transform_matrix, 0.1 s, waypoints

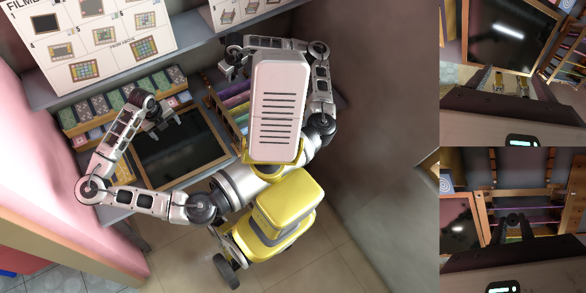R 482 -201 986, 10 -5 -99, 9 -99 6, 26. L 388 149 1048, -2 -21 -98, 0 -98 21, 85. Base. Camera -210 321 2049, 38 -25 -89, -57 -82 -1
right matrix: 0.991 0.087 0.104 0.482 0.093 -0.994 -0.050 -0.201 0.099 0.059 -0.993 0.986; gripper: 0.026
left matrix: 1.000 -0.005 -0.022 0.388 -0.009 -0.978 -0.208 0.149 -0.020 0.209 -0.978 1.048; gripper: 0.085
base: 0.000 0.000 0.000

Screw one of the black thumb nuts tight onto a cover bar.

right matrix: 0.906 0.397 0.149 0.522 0.405 -0.914 -0.024 -0.138 0.127 0.082 -0.989 0.973; gripper: 0.000
left matrix: 1.000 -0.006 -0.023 0.387 -0.011 -0.975 -0.222 0.149 -0.021 0.222 -0.975 1.048
